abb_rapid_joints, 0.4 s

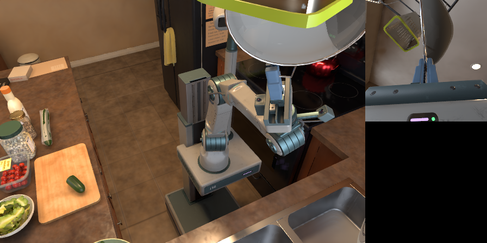R joints 24 13 19 71 -163 81 52, 518 -160 1620, 2 -37 93, -75 61 25, 4. Torso joints 422. Camera 843 -468 1875, -70 28 -66, 41 91 -5
MoveAbsJ [24.5,12.7,19.1,71.3,-162.7,80.6,51.9], vmax, fine, tool0;
g_MoveTo 3.6;
Set_torso [422.0];

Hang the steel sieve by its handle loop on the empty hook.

MoveAbsJ [24.0,15.5,18.8,68.1,-164.4,81.6,52.6], vmax, fine, tool0;
g_MoveTo 0.0;
